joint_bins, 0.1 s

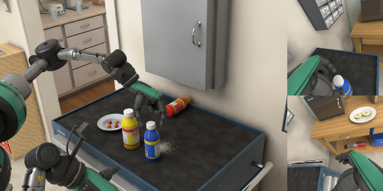R joints 63 41 -42 136 43 -104 143, 471 -73 131, 46 68 -57, 56 -72 -41, 96, tips 15 -12 123, 21 106 124, 4 106 125, -13 107 122, -28 104 102. L joints -48 114 68 112 90 -58 52, 529 202 134, 1 -28 -96, -100 2 -1, 30, tips 15 -16 124, 15 -77 126, 6 -44 74, -10 -40 66, -22 -39 59. Torso joints 246. Camera 548 -636 663, -4 89 -46, 100 1 -7

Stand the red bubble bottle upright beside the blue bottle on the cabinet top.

128 128 128 128 128 128 128 255 128 128 128 128 128 128 128 128 128 128 128 128 128 128 128 131 129 129 126 132 124 126 78 128 128 128 128 128 128 128 128 128 128 128 128 128 128 128 128
